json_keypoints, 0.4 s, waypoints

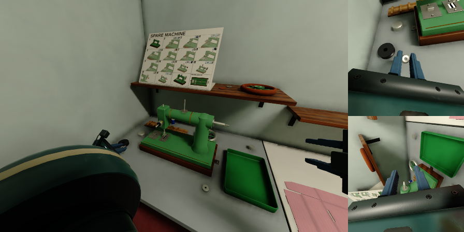R 475 -32 1065, 72 48 -50, -41 -29 -86, 37. L 228 552 866, 79 35 -50, 16 -91 -37, 17. Base. Head 44 27. Camera 95 64 1268, 64 62 -46, 70 -72 0
{"right": {"points": [389.1, -89.9, 1125.3, 487.0, -24.2, 1089.1, 463.7, -40.7, 1040.3]}, "left": {"points": [133.4, 510.6, 926.3, 231.3, 535.0, 858.8, 225.3, 569.2, 872.7]}, "base": [0.0, 0.0, 0.000], "head": [0.772, 0.480]}

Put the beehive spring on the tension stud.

{"left": {"points": [167.4, 476.0, 923.7, 281.9, 496.2, 890.5, 279.3, 519.2, 908.3]}, "base": [-0.1, 0.1, 0.000], "head": [0.771, 0.480]}
